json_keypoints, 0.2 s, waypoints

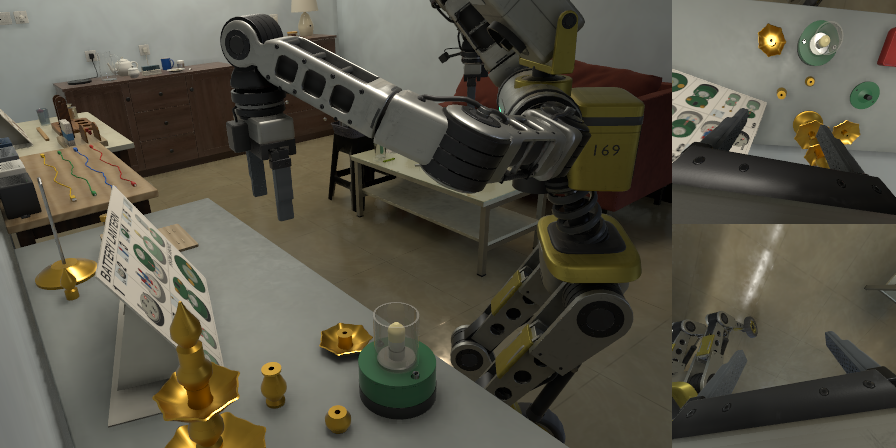R 162 -553 275, 0 0 -100, 0 -100 0, 110. L 443 440 352, 0 0 -100, -62 78 0, 96. Base. Camera 191 1092 614, 22 -89 -41, -97 -22 -6
{"right": {"points": [161.7, -553.1, 395.3, 161.7, -488.2, 275.2, 161.7, -618.2, 275.4]}, "left": {"points": [443.8, 440.9, 471.5, 407.3, 485.9, 351.5, 479.5, 394.9, 351.6]}, "base": [0.0, 0.0, 0.000]}

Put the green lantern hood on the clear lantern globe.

{"right": {"points": [161.7, -553.1, 395.2, 161.9, -488.2, 275.2, 162.0, -618.2, 275.3]}, "left": {"points": [445.3, 440.1, 471.5, 408.5, 485.2, 351.6, 480.8, 394.2, 351.5]}, "base": [-24.4, -0.6, 0.083]}
